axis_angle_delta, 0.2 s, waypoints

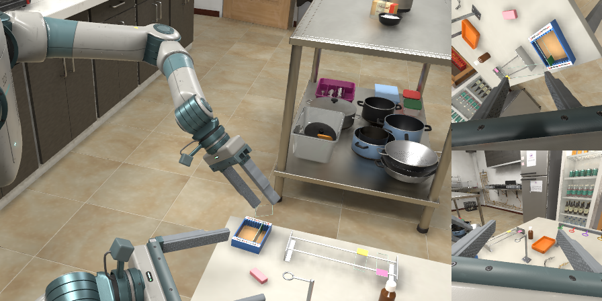R 480 -425 958, 99 13 -7, 11 -98 -17, 128. L 652 -120 851, 57 -43 -71, -22 75 -63, 74. Camera 258 -977 1514, 28 82 -50, 96 -29 6

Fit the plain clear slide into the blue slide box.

right position: 0.0 0.0 0.0; rotation: -0.88 -0.16 -0.45 0.1
left position: -1.8 1.1 -0.5; rotation: 0.56 -0.40 -0.73 24.1; gripper: 7.2
